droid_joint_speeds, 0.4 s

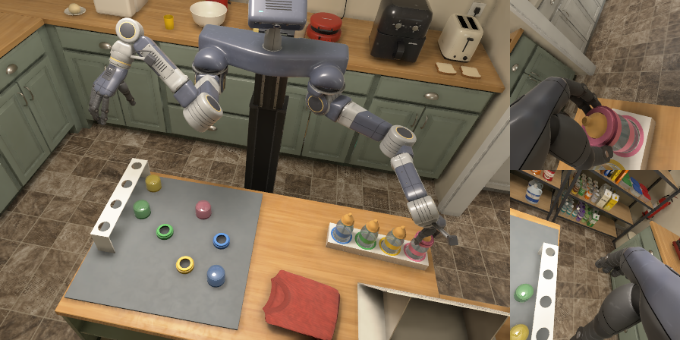R joints -8 108 46 96 -77 -115 -57, 399 -415 405, 0 0 -100, 91 -42 0, 96, tips 15 -12 123, 21 106 124, 4 106 125, -13 107 122, -28 104 102. L joints 59 83 -80 50 44 -111 114, 451 607 128, 0 1 -100, 66 -75 -1, 50, tips 14 -13 124, 24 -79 125, 6 -78 125, -10 -43 56, -22 -42 50. Torso joints 612. Base. Camera 1198 104 1113, -68 -7 -73, -17 98 7

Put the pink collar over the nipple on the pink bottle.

[0.00, 0.00, 0.00, -0.01, 0.00, 0.00, 0.01, 0.00, 0.000, 0.000, 0.000, 0.000, 0.000, 0.000, 0.000, 0.000, 0.000, 0.000, 0.000, 0.000, 0.000, 0.000, 0.000, 0.67, 0.00, -0.19, 1.00, 0.01, 0.81, -1.13, 0.63, 0.000, 0.005, 0.002, 0.000, -0.004, 0.002, 0.000, -0.002, 0.002, 0.000, 0.000, 0.000, 0.000, 0.000, 0.000, -0.002, 0.000, 0.000, 0.000]
